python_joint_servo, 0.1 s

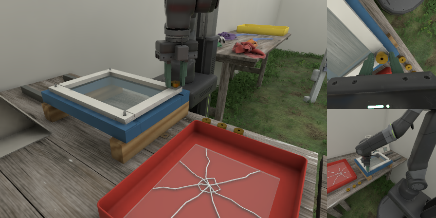R joints -38 22 103 0 55 164, 401 186 120, 0 0 -100, -82 58 0, 34. Torso joints 413. Base. Camera 904 496 336, -73 -51 -46, -58 82 1
arm.servo_j([-0.670, 0.387, 1.794, -0.003, 0.963, 2.859])
arm.gripper.move(0.034)
torso.move(0.413)
base.move(0.000, 0.000, 0.000)

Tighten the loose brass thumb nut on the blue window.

arm.servo_j([-0.671, 0.387, 1.796, -0.005, 0.960, 2.451])
